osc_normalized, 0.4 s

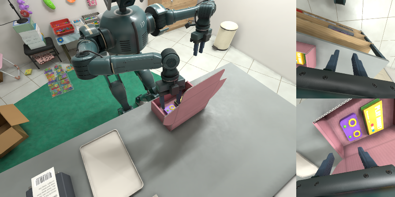R 549 -82 131, 26 -6 -96, 24 97 0, 65. L 374 267 151, 13 -1 -99, -1 100 -1, 35. Base. Camera 807 -372 661, -51 34 -79, 57 82 -2

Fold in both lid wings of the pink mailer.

[-0.076, -0.244, 0.319, 0.341, 0.192, -0.576, -0.45, 0.392, -0.127, 0.093, -0.211, 0.161, 0.713, -0.45, 0.000, 0.000, 0.000]
